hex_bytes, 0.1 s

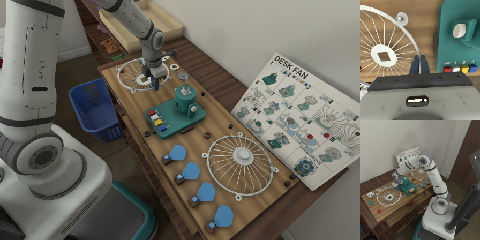R -88 583 649, 0 100 0, 55 0 -84, 6. Base. Camera 674, 2 78 63, 100 -3 0

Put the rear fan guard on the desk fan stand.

8028017B1800800800FF2800800800
